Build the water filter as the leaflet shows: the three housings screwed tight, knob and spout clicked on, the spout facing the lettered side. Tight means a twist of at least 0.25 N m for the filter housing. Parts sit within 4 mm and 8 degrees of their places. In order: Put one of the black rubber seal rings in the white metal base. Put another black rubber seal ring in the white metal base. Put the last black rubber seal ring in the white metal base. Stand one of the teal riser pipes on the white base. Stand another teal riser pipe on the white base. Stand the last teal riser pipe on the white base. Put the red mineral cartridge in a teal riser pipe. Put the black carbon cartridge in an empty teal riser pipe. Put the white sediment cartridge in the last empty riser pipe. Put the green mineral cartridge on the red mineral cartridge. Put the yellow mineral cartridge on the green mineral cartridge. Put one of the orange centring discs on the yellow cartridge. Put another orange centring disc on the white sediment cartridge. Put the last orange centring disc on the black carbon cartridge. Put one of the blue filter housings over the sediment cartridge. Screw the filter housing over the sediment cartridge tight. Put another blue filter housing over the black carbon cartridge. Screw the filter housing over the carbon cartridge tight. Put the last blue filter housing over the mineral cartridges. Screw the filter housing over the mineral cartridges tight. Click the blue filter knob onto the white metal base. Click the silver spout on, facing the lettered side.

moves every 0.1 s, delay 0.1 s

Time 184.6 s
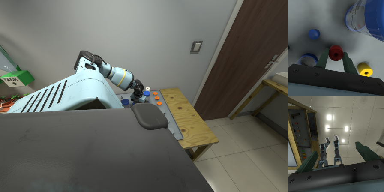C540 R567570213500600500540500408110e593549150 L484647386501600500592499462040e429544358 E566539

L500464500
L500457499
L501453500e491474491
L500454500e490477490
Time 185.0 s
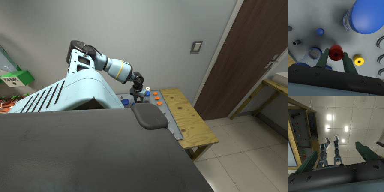C540 R567570213500600500540500408110e593549150 L484630386501600500592499462040e427534356 E566539

L499457500e491479490
L500461499e493482491
L500468500e495487493
L500476500
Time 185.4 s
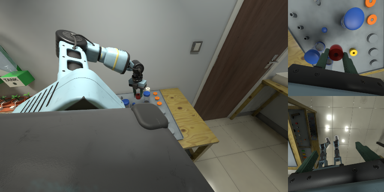C540 R567570213500600500540500408110e593550150 L485612386501600500592499461040e423525352 E566539

L500488500
hold
L500500500
hold
B500500501
B500500509
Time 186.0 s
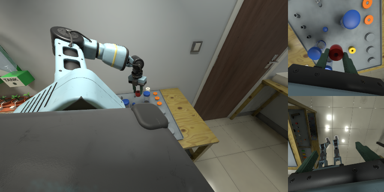C540 R567570213500600500540500408110e593550150 L484607386501600500592499461040e422522350 E566539

B500501523
B499502538
B499503551
B499503561
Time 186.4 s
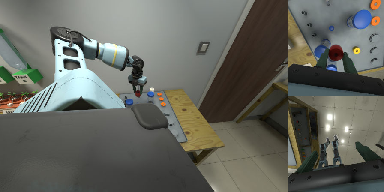C540 R567570213500600500540500408110e593550150 L484607386501600500592499461040e422522350 E566539

B499504567
B499504569
B500503567
B500503560
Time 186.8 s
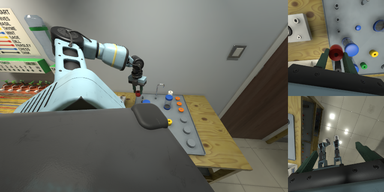C540 R567570213500600500540500408110e593550150 L484607386501600500592499461040e422522350 E566539

L501499500501500501500 B499502550
B499502537
L500500499 B500501521
hold
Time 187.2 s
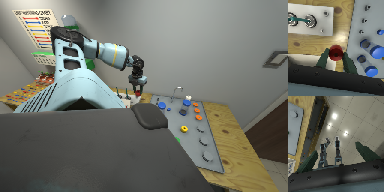C540 R567570213500600500540500408110e593550150 L485607386501600501592500461040e422522350 E566539

hold
hold
hold
hold
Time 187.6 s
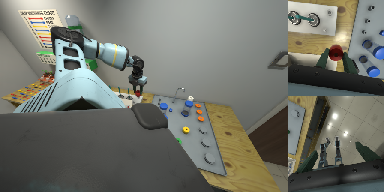C540 R567570213500600500540500408110e593550150 L484607386500600501592500461040e422522350 E566539

hold
hold
L494497508500495500500
L486494518500490500500
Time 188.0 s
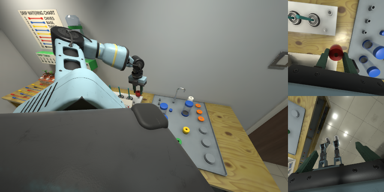C540 R567570213500600500540500408110e593550150 L484607386500600501592500461040e422522350 E566539

L481491525500487500500
L478490529500485500500
L477490531500484500500
L477490531500484500500
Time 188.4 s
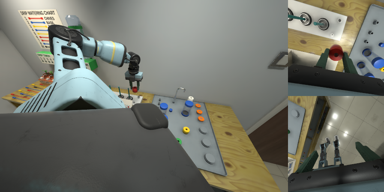C540 R567570213500600500540500408110e593550150 L477604396501600500598500479040e421521349 E566539

L477490531500483500500
L476492530500483500500
L478496529500485500500
L480501527500486500500
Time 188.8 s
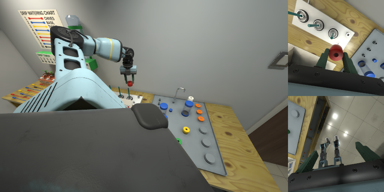C540 R567570213500600500540500408110e593550150 L467600410501600500600499505040e422522350 E566539

L486507519501490501500
L493510511501493501500
L497507504
L499502501
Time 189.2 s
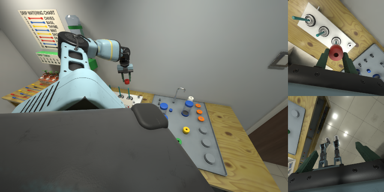C540 R567570213500600500540500408110e593550150 L460602418501600500598499521040e424527353 E566539

hold
hold
L503507495
L505514490
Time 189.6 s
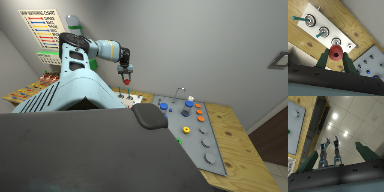C540 R567570213500600500540500408110e593550150 L460603418500600501598499522040e424527353 E566539

L505514489
L504511492
L502509495499500499500
L501507498
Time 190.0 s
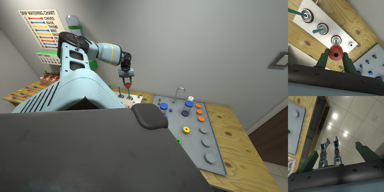C540 R567570213500600500540500408110e593550150 L462609414500600500598499522040e424527353 E566539

L500505500
L500506500
L500506500
L500505500
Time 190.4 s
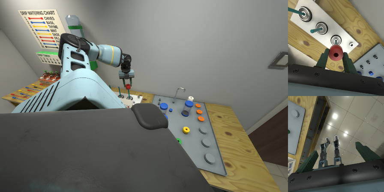C540 R567570213500600500540500408110e593550150 L462611414501600500598499522040e424528353 E566539

hold
hold
hold
L500516500
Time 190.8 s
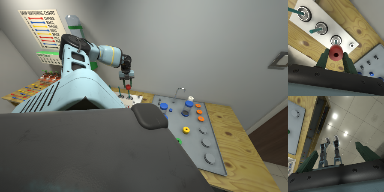C540 R567570213500600500540500408110e593550150 L462612414501600500598499522040e424528353 E566539

L500532500
L501543500
L500544501
L500537500
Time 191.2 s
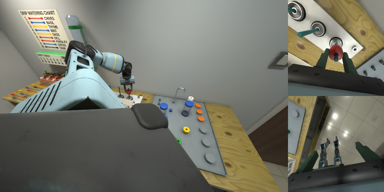C540 R567570213500600500540500408110e593550150 L462627414501600499598499522040e426534355 E566539

L500526500
L500514500
L500505500501500500513
L500501500
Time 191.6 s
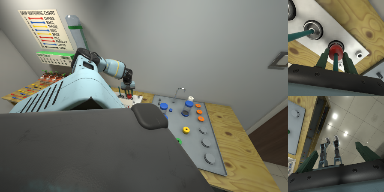C540 R567570213500600500540500408110e593550150 L462637414501600500598499522040e428542357 E566539

hold
hold
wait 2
L500489500
L500477500
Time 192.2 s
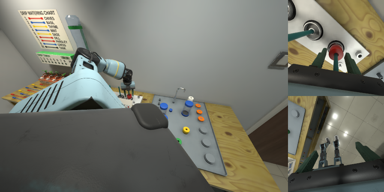C540 R567570213500600500540500408110e593550150 L462637414501600500598499522053e428541357 E566539

L500465500
L500460500
L500459500
L500463500
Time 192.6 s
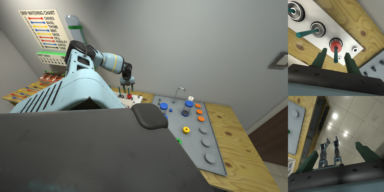C540 R567570213500600500540500408110e593550150 L462623414501600501598499522053e426533355 E566539

L500470500e495490495
L500478500
L500489500
L500496500
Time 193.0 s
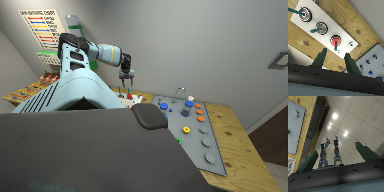C540 R567570213500600500540500408110e593549150 L462609414501600500598499522053e423527353 E566539

hold
hold
B502498499
B509492498
B518483497
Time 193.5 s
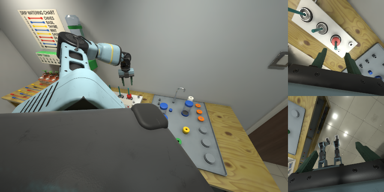C540 R567570213500600500540500408110e594549150 L462609414501600500598499522053e423527352 E566539

L503499499500500501500 B526476496
B530472495
B529471494
B525475495
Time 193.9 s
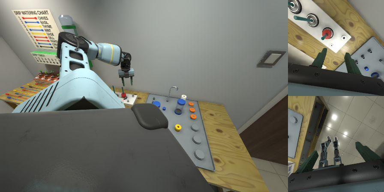C540 R567570213500600500540500408110e593549150 L462608414501600500598499522053e423527352 E566539

B519482496
B510491498
hold
hold
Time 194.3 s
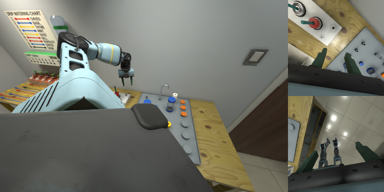C540 R567570213499600500540500408110e592549150 L462608414500600500598500522053e422527353 E566539

hold
hold
hold
hold
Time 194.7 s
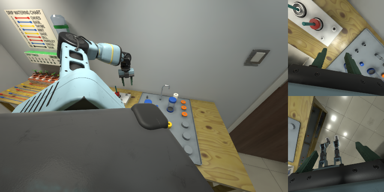C540 R567570213500600500540500408110e594549150 L462609414501600500598499522053e423527352 E566539

hold
L500500499500499500508
L502502491501493500500
L504503482501486500500
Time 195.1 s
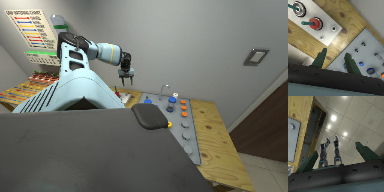C540 R567570213500600500540500408110e594549150 L462608414501600500598499522056e423527352 E566539

L505504477501483501500
L506504477501482501500
L505504478502482501500
L505504478502482501500
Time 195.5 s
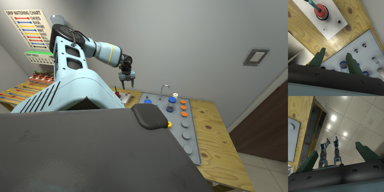C540 R567570213500600500540500408110e593549150 L464610405500600502590499545061e422520350 E566539

L506504477501482500500
L506504477501482500500
L505504478501482501500
L505504478501482501500
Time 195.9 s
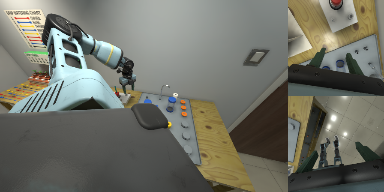C540 R567570213500600500540500408110e593549150 L467612395498600504574499567061e423514347 E566539

L505504478501482501500
L505504477501482501500
L505503477500482502500
L505504477500483502500
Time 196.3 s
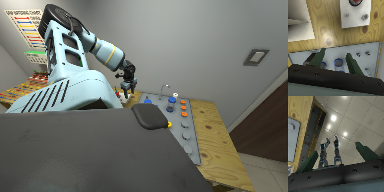C540 R567570213500600500540500408110e593549150 L469614385495600505553499585061e426509346 E566539

L505504477501483501500
L506504477501482501500
L505504477500482502500
L505504478500482502500
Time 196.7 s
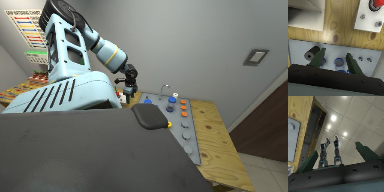C540 R567570213500600500540500408110e593549150 L471616375491600503529499596061e430505345 E566539

L505504477500482501500
L506504477500482501500
L506504477500482502500
L505505477500482502500
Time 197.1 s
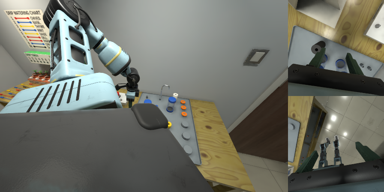C540 R567570213500600500540500408110e593549150 L473617365488599500501500600061e435503346 E566539

L505506477499482501500
L505508477499482501500
L505510478500482501500
L505512480499483502500
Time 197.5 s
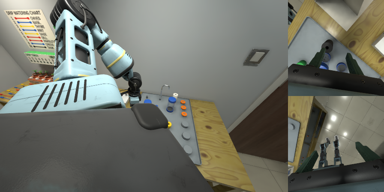C540 R567570213500600500540500408110e593549150 L476620355486599496474500597061e439503347 E566539

L504514485499485501500
L503515490500488501500
L501509495500493500500
L500503498
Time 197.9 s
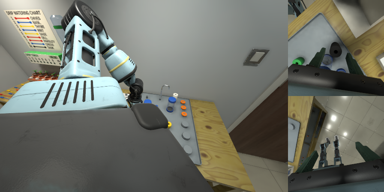C540 R567570213500600500540500408110e593549150 L477626348485599492453500588061e443507351 E566539

hold
hold
L500515501500501501500
L499528502
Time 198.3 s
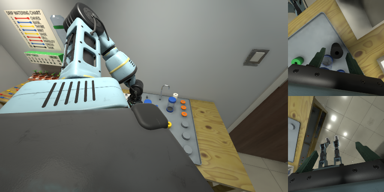C540 R567570213500600500540500408110e593549150 L477627347486599492451500587061e443508352 E566539

L498529502
L499521502
L499511500500500500500
L500503500
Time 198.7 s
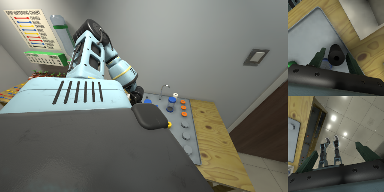C540 R567570213500600500540500408110e593549150 L477638348485599492452500588061e443519357 E566539

hold
L500500500500500500473
hold
hold
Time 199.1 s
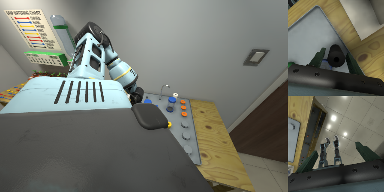C540 R567570213500600500540500408110e593549150 L477639348485598492452500588057e443520357 E566539

hold
hold
hold
L500487500500502500492
L499473502500504500500
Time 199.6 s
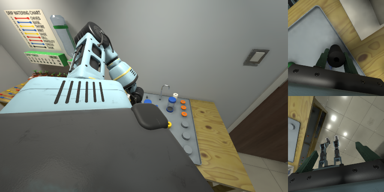C540 R567570213500600500540500408110e593549150 L477639348485598492452500588041e443520357 E566539

L494462507500507500500
L487457513499511500500
L480459521499513500500
L474464526500513501500
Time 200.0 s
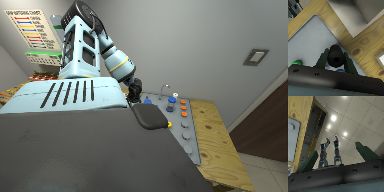C540 R567570213500600500540500408110e593549150 L474624351485599493462500592041e441504349 E566539

L471469531500513501500
L469473533500513500500
L467477534500513500500
L466479535500514501500
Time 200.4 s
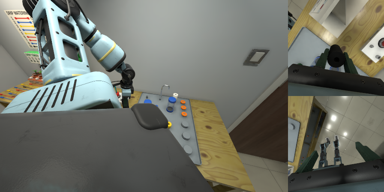C540 R567570213500600500540500408110e593549150 L462609364484599497481500598041e430496338 E566539

L466482536500514501500
L466484537500514500500
L465485537500514500500
L465486537500513501500
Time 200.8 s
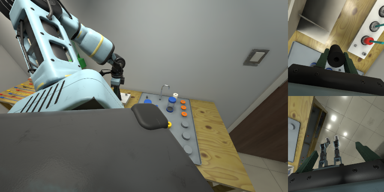C540 R567570213500600500540500408110e593549150 L447601380483599500501500600041e421497333 E566539

L465486537500513501500
L466486537500514500500
L465487537501514500500
L465487537501513500500
